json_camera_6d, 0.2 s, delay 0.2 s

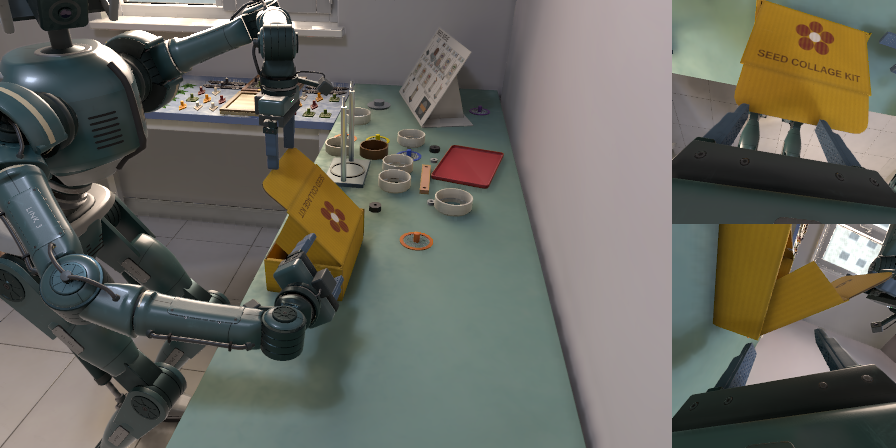R -23 65 944, 25 -43 87, -51 -82 -26, 82. L -107 -141 1058, -2 85 52, -21 50 -84, 94. Base. Camera 1415, 0 -86 -51
{"right": {"position": [-0.023, 0.065, 0.944], "rotation": [-0.820, 0.381, 0.427, -0.514, -0.819, -0.255], "gripper": 0.082}, "left": {"position": [-0.107, -0.141, 1.058], "rotation": [0.977, 0.130, -0.168, -0.211, 0.505, -0.837], "gripper": 0.094}, "base": [0.000, 0.000, 0.000]}

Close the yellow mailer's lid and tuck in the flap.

{"right": {"position": [0.012, 0.037, 0.997], "rotation": [-0.840, 0.379, 0.390, -0.517, -0.778, -0.358], "gripper": 0.082}, "left": {"position": [-0.107, -0.141, 1.058], "rotation": [0.977, 0.130, -0.167, -0.210, 0.507, -0.836], "gripper": 0.094}, "base": [0.000, 0.000, 0.000]}
